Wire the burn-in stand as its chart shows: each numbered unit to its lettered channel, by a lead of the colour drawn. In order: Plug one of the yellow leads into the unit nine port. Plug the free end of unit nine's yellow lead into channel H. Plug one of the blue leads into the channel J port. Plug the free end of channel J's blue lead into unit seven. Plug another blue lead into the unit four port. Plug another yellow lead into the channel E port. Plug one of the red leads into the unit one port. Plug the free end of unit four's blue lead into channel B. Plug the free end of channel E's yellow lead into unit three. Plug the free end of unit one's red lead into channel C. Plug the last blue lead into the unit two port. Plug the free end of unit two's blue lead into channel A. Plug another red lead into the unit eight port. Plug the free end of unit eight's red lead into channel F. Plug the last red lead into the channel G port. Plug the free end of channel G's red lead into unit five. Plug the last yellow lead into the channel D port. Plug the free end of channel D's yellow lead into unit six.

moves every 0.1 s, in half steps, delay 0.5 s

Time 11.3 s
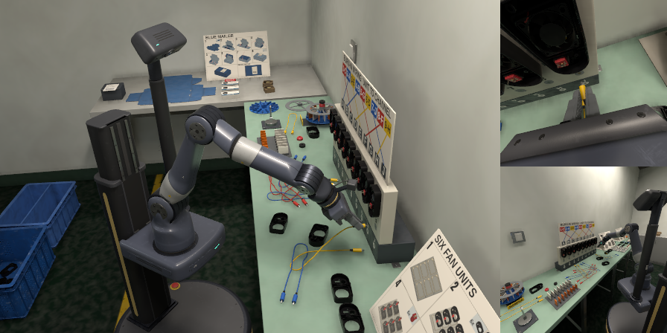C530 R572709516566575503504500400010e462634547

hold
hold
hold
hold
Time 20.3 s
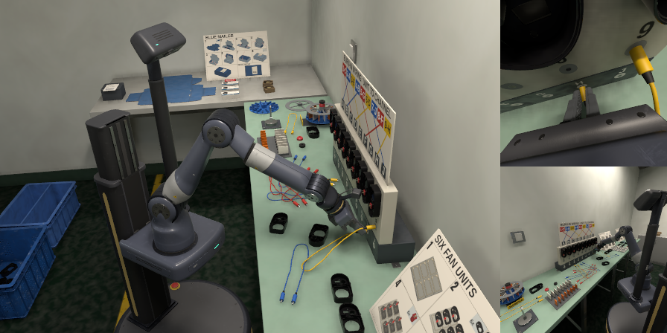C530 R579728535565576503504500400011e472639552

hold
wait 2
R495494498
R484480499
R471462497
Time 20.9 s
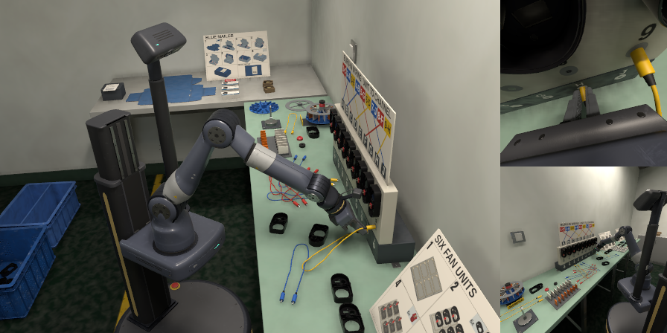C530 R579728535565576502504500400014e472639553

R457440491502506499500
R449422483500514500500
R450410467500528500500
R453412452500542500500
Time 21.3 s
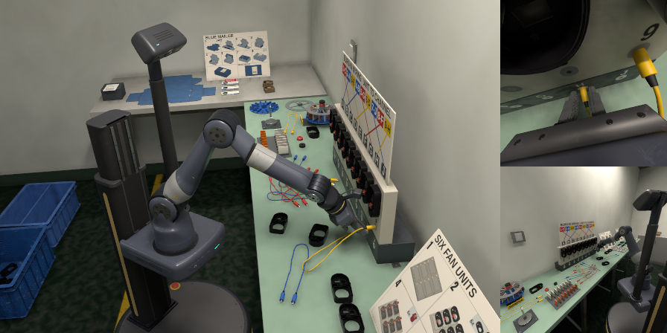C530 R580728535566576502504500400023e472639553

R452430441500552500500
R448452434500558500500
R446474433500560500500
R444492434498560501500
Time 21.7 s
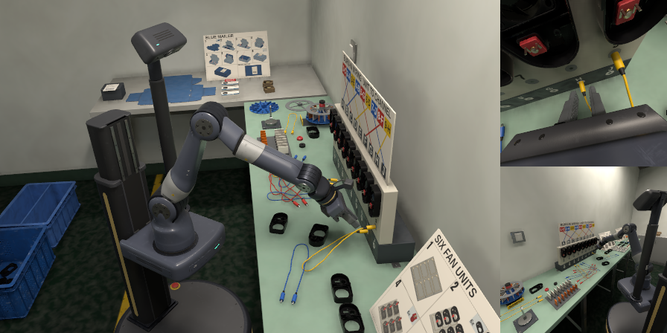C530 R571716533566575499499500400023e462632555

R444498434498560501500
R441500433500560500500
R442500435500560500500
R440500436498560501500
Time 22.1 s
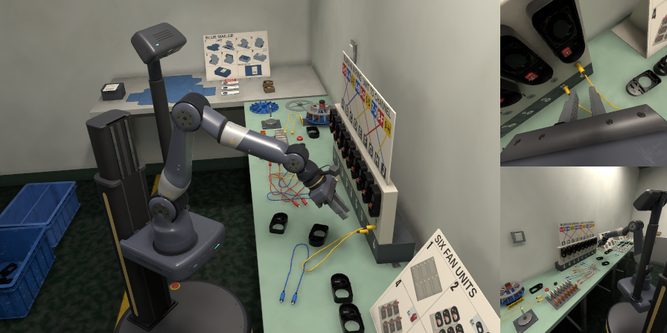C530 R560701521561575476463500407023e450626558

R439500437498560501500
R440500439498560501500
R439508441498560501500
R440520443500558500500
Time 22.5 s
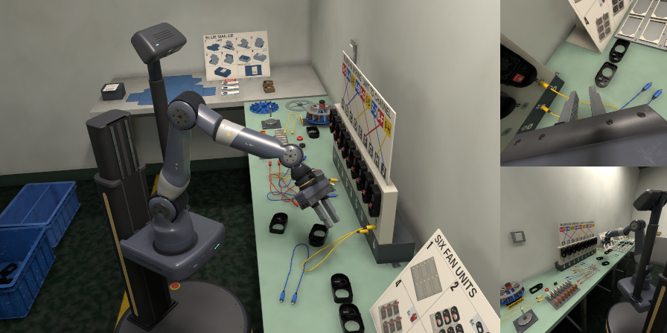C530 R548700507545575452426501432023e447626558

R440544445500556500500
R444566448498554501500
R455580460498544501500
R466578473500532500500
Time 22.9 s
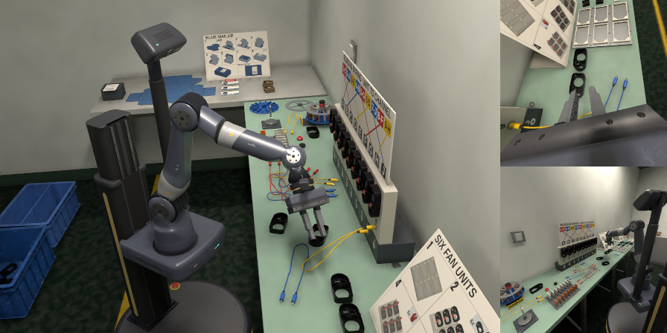C530 R535700493519575437404500472023e450627556

R477560482500520500500
R488536490500510500500
R494520496500504500500
R496508500500502500500
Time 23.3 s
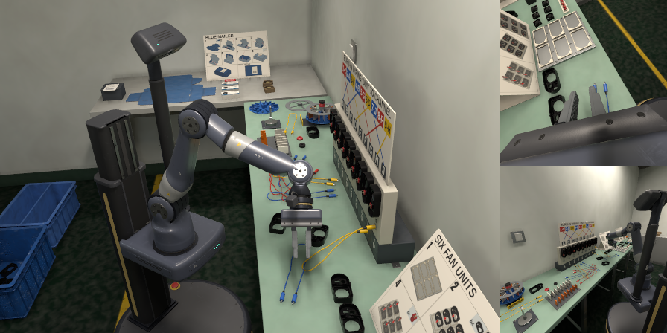C530 R522709481491575435401500514023e458631550

hold
hold
hold
R500516496
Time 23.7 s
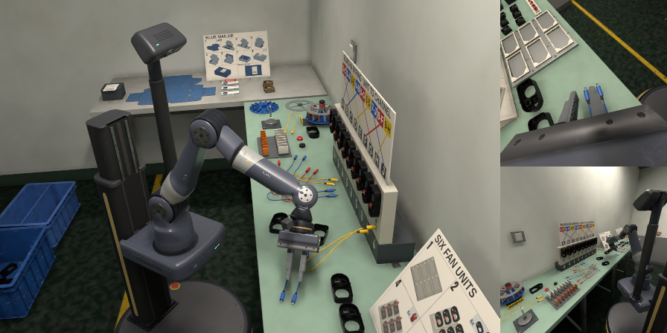C530 R518723477480575437405500531023e465636545

R500534491
R498548492500502500500
R497550495
R498540496
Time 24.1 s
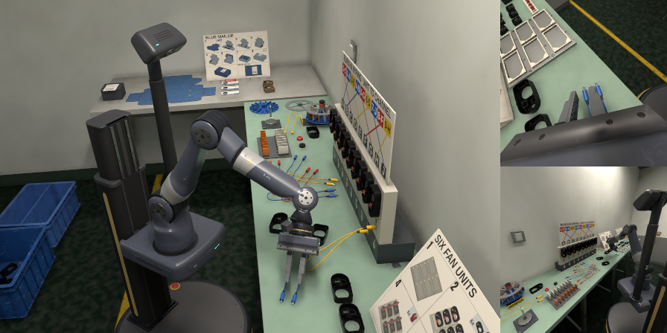C530 R517724477479575437405500532023e465636545

R499524498
hold
R498502501
hold
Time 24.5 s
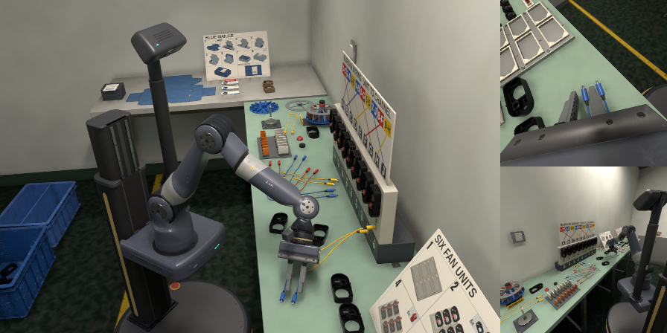C530 R517732475478575437405500533023e468639543

R497500499502500499477
hold
R497500499500500500500
hold
hold
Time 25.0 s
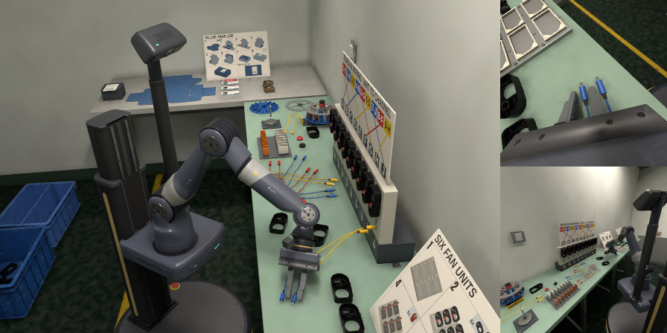C530 R518737475479575437405500533023e471641541

hold
R500480500
R501456502500498500500
R512428510500486500500
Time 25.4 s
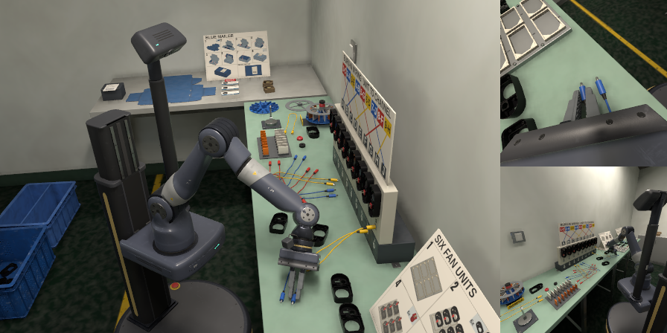C530 R517737475479575438405500533010e471641541

R524410517500472500500
R538404526500458500500
R546412533500450500500
R552428536500444500500
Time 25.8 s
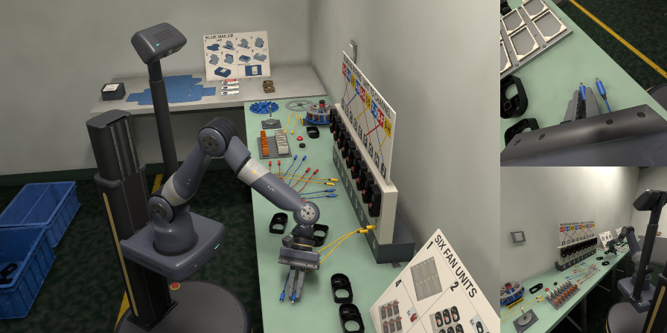C530 R518734475479575438405500532010e470641542

R553452538500442500500
R551476539502442499500
R552490541501440497500
R552498541499442498500
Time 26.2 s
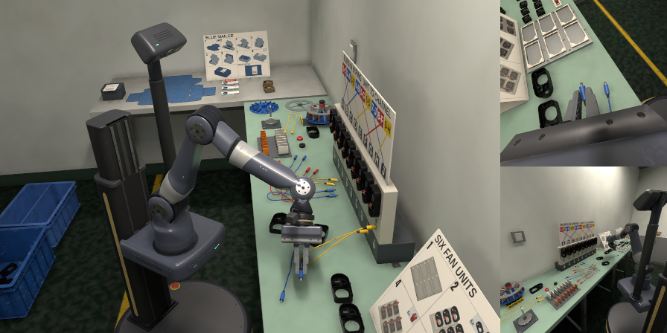C530 R524715479494575434400500508010e461633548

R551500543500442500500
R552500545502440499500
R550498544502440499500
R548502545502440499500
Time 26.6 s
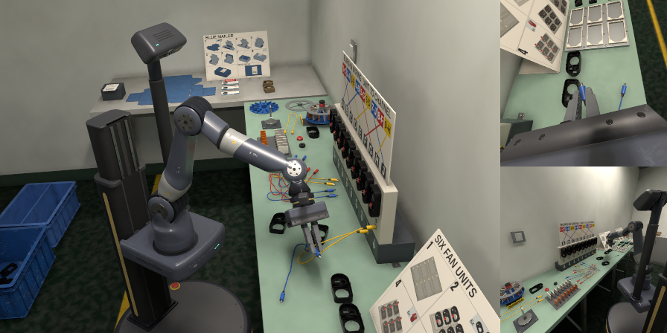C530 R536706488523575438406500465010e453628553

R549508547502440499500
R548520545500442500500
R546536546500442500500
R547554548502442499500
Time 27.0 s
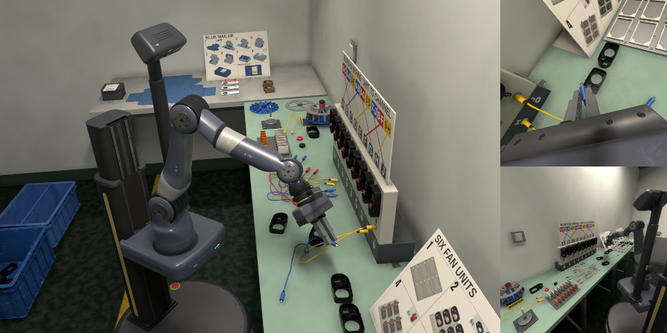C530 R548706498548575454431500428010e450627554

R547566543502446499500
R545564531502462499500
R543554518502480499500
R537540510
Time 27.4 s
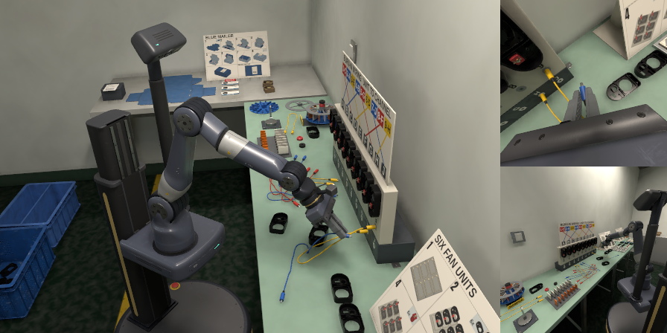C530 R559709508563575479469499405010e453628552

R524526503500498500500
R512514501
R504506500
hold
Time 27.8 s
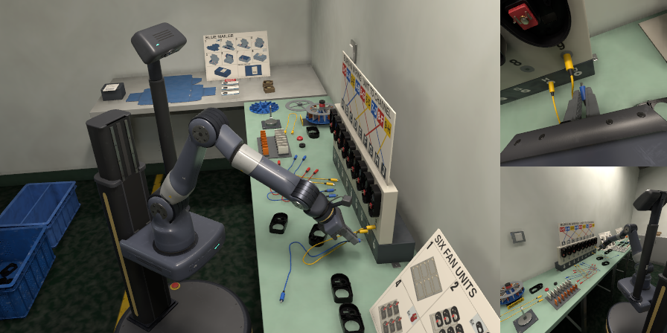C530 R570722516566575501502500400010e464635546

hold
R503500501
R507500501498502501500
R512500501
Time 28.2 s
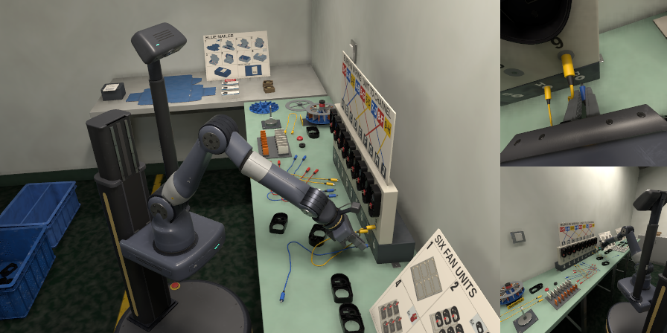C530 R575728516566575503504500400010e470640544

R512498501500500500500
R512500501
R513498500
R518498500
R520500499
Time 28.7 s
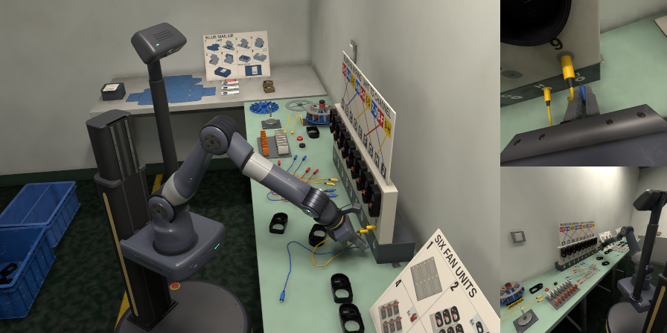C530 R576728516566575502504499400010e471641544

R518498500
hold
hold
R504498498
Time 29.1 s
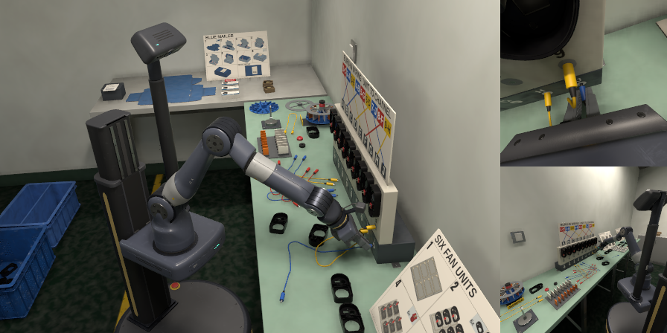C530 R578728517565576502504500400010e473642544

R499498498501500497513
hold
R500498500499500498500
hold
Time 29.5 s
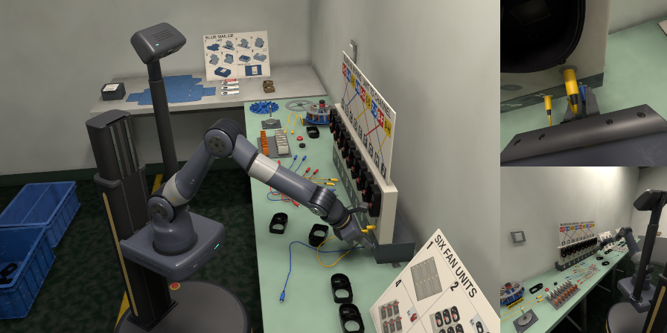C530 R580728517565576502504500400010e474643544

R496496500
R486482498
R472464498500502500500
R459440494500506500500
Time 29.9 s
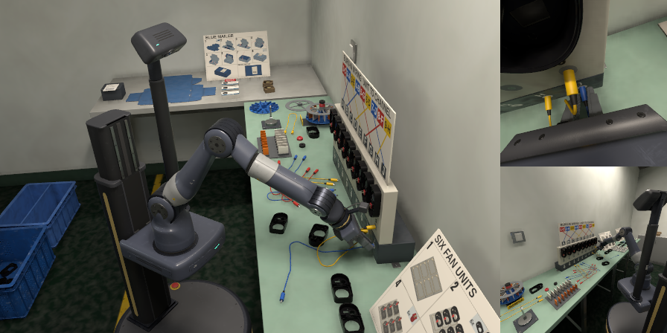C530 R580728517565576503504500400021e474643544

R447422489500512500500
R446410478500526500500
R446410469500540500500
R442428462500550500500
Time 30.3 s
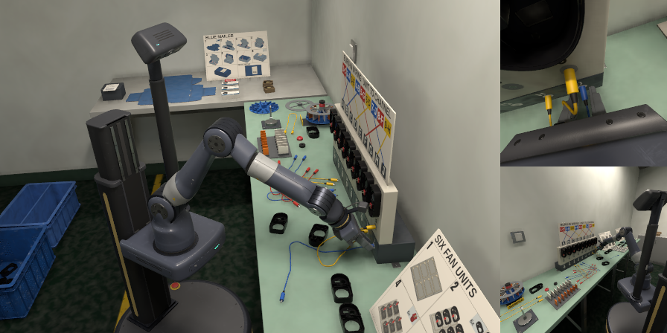C530 R579727517566575502504500400023e473642544

R438448458500556500500
R437474456500558500500
R435492457500558500500
R433500458500558500500
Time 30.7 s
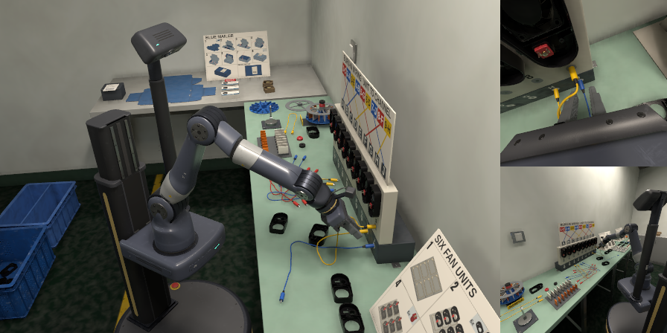C530 R569711514566575495493500400023e461633548

R433500458500560500500
R432500459498560501500
R430500459498558501500
R429500458500558500500
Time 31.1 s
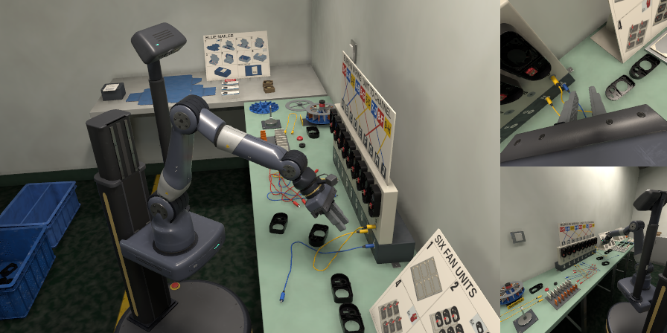C530 R556700505559575470455500411023e449627554

R430502459500558500500
R429510462499560503500
R430522464499560503500
R430548464500558500500
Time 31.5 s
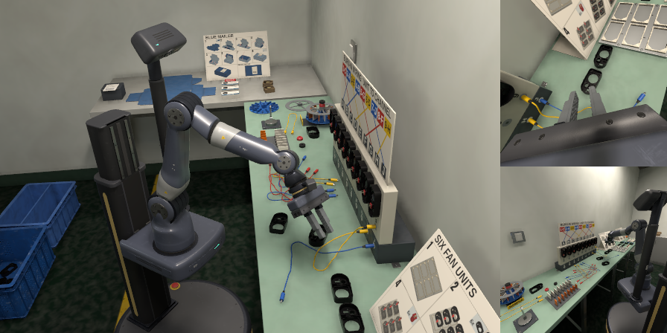C530 R541700496540575448421500439023e445625556

R437570469500552500500
R448578477498540501500
R462576483498530501500
R475558490500518500500
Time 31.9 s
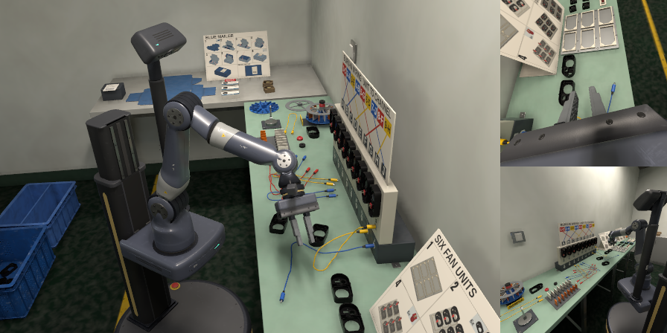C530 R526701488515575436402500478023e446625556

R487536496500510500500
R492518497
R497508499
hold
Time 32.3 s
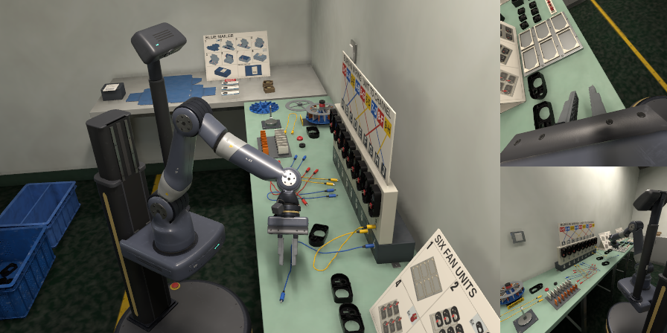C530 R513714481490575435401500516023e453629551

hold
hold
R499516494
R499534489
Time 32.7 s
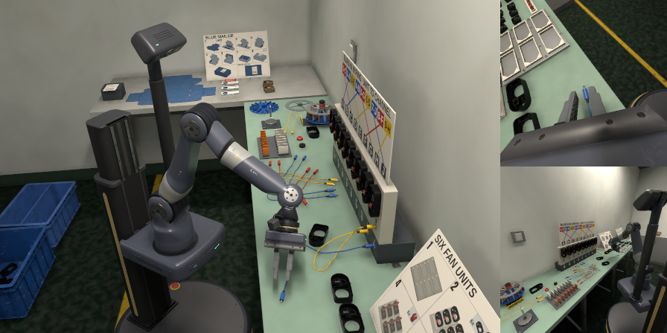C530 R509724480483575436403500526023e458632548

R499548489
R500550491
R499540494
R499524498
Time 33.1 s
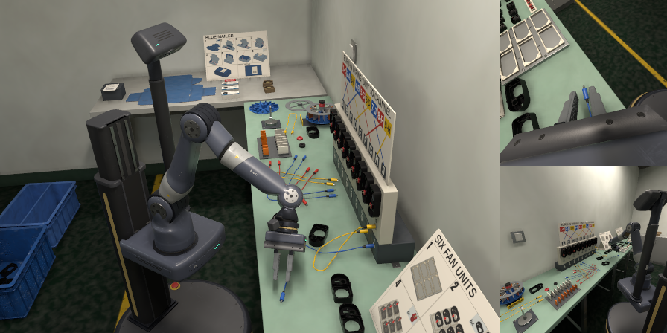C530 R509724480483575436403501526023e458632548

R498510501
hold
hold
R498502501502500499477
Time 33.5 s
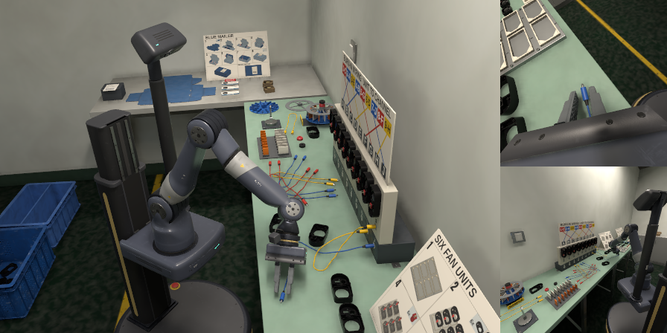C530 R509735477483575436403500526023e463635545

hold
hold
hold
hold
hold
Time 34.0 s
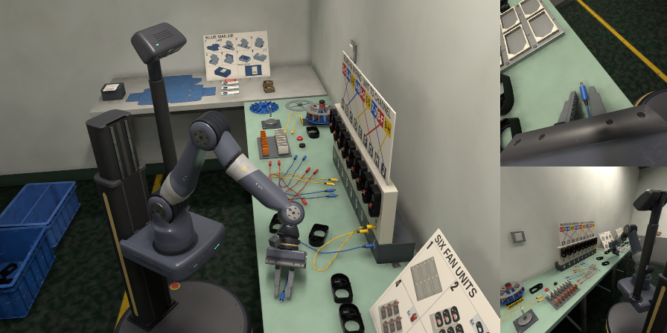C530 R510737477483575436403500526023e465636544

R500482500
R503458501
R511430503
R522412509
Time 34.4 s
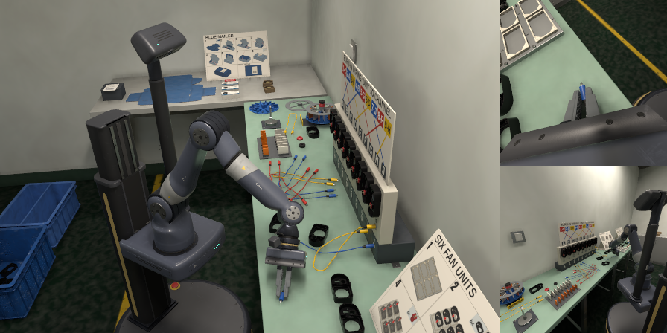C530 R509737477483575436403500526010e464636544

R534404514
R541402515
R544406516
R546404519500496500500
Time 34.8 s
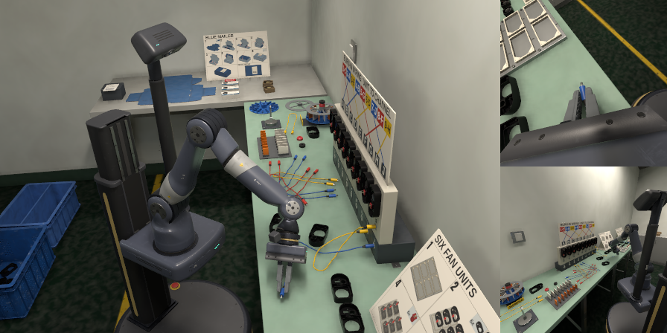C530 R510731477483575436403501526010e462635545

R550406524500492500500
R554412531500486500500
R562426542498472501500
R566442554498460501500
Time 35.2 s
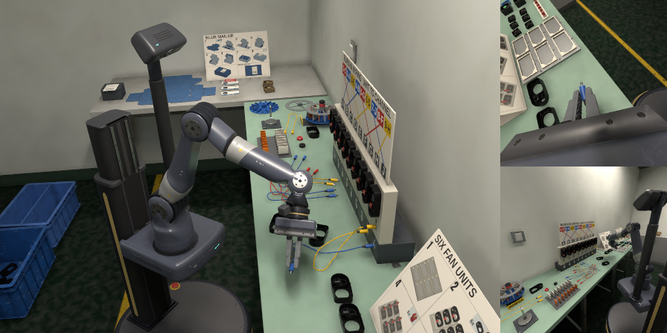C530 R518710480484575437403501526010e458631549

R566460563500450500500
R561482567502446499500
R558496569500444500500
R558498569499442498500
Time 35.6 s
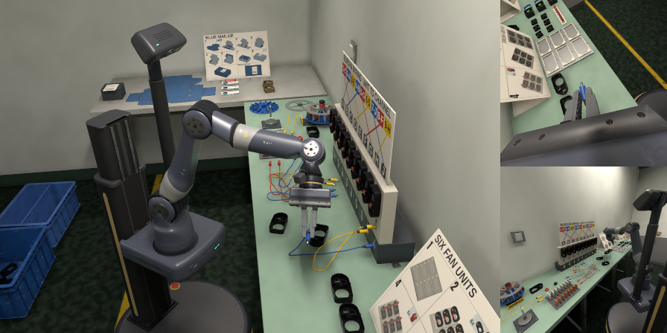C530 R530690487489576435401500517010e459631552

R558498569501442497500
R554500571502442499500
R553502574502440499500
R549506574502442499500
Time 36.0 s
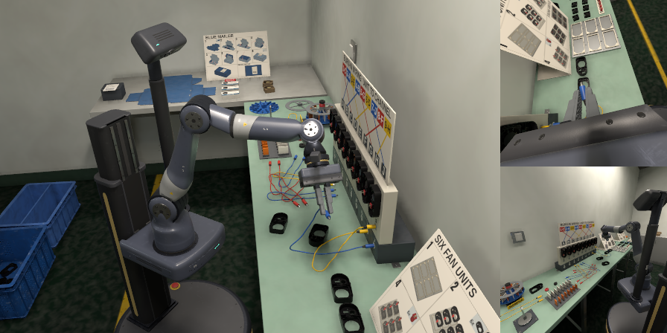C530 R544683501513575436402500479010e456629558

R542514573500442500500
R531526574500442500500
R518540574502442499500
R507554575502442499500
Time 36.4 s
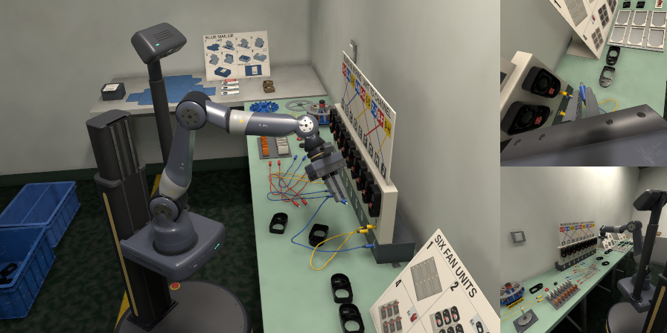C530 R557683517540575447421500439010e453627561

R497564573502442499500
R493568571502446499500
R508566554501458502500
R525560536501472502500
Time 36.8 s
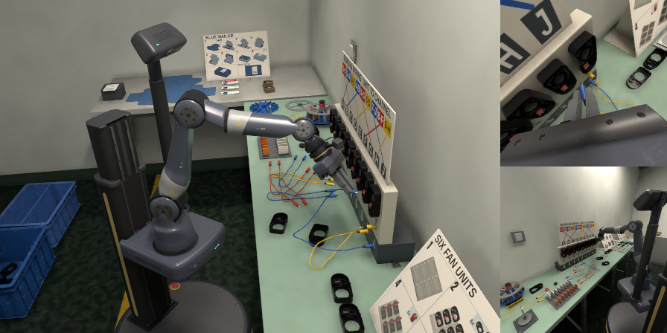C530 R566688533559575469455499411010e451626563

R529542517502486499500
R522524504
R513510500
R506504499500500500500
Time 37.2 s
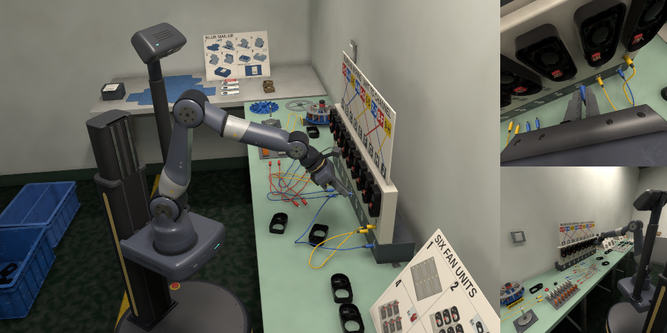C530 R567701549566575496494499400010e450626563

hold
hold
hold
R502498499
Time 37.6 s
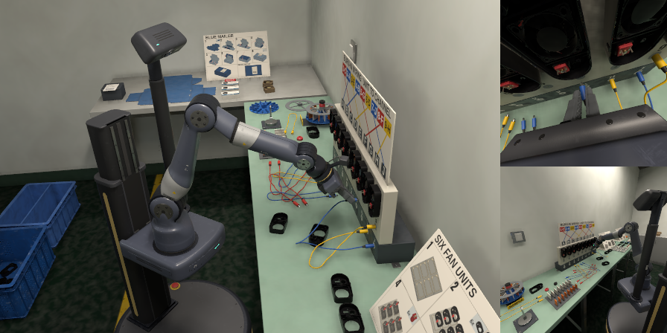C530 R573710553566575502504500400010e459630562

R508498498501500502500
R511498499
R511498499
R512498501
R516498501499500498500
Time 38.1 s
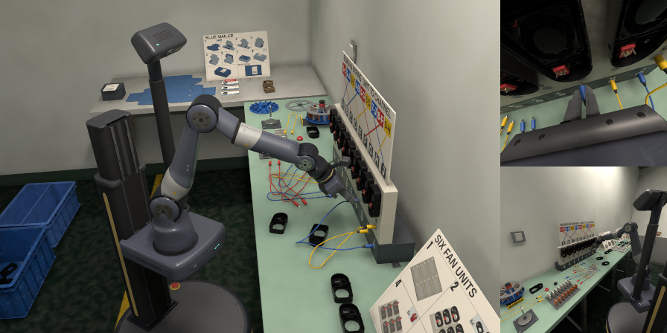C530 R574710553566575502504500400010e460630562

R518498500
R521500501
R520500499
hold
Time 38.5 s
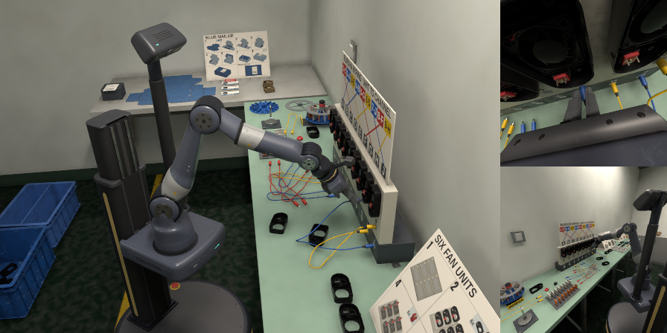C530 R576710553565576503504500400010e462631561

hold
R506498499
R504498498500500496513
R502498499
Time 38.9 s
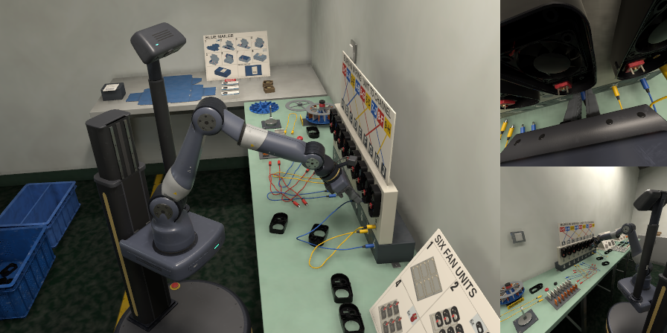C530 R578710553565576502504500400010e464633561

hold
R498500501500500500500
R496496500
R484484499
R469470500
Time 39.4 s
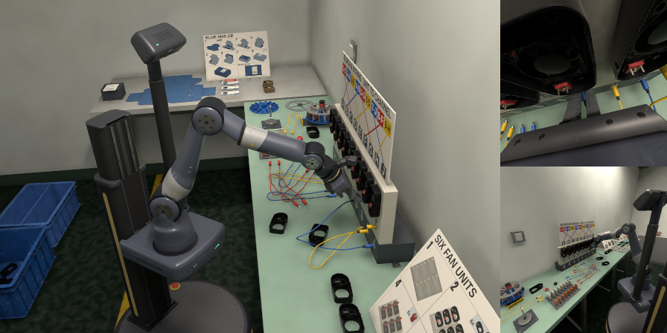C530 R579710553565576503504500400016e464633561

R454456510
R447452527
R458464562
R475486591
